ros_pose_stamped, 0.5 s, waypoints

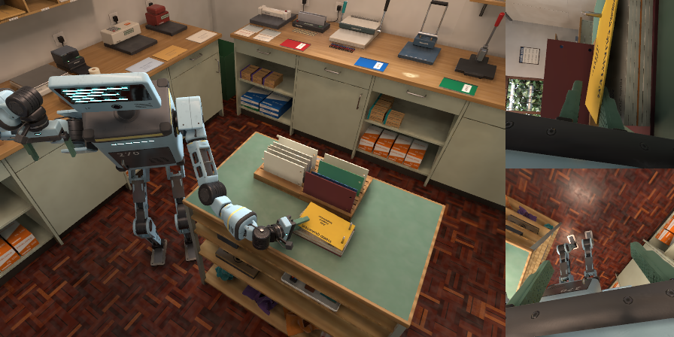R 382 -202 434, 0 0 -100, 0 -100 0, 110. L 517 673 65, -32 94 -10, -6 -12 -99, 23. Base. Camera 1313 334 1166, -72 11 -69, 15 99 0
right_pose: {position: {x: 0.3818, y: -0.2017, z: 0.4340}, orientation: {x: -1.000, y: 0.000, z: 0.000, w: 0.000}}
right_gripper: {position: 0.1100}
left_pose: {position: {x: 0.5175, y: 0.6734, z: 0.0655}, orientation: {x: -0.736, y: -0.086, z: 0.139, w: 0.656}}
left_gripper: {position: 0.0226}
base: {forward: 0.0000, left: 0.0000, turn_left: 0.000}

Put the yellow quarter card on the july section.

right_pose: {position: {x: 0.3817, y: -0.2019, z: 0.4340}, orientation: {x: -1.000, y: 0.000, z: 0.000, w: 0.000}}
left_pose: {position: {x: 0.5205, y: 0.6647, z: 0.0654}, orientation: {x: -0.738, y: -0.085, z: 0.138, w: 0.655}}
left_gripper: {position: 0.0272}
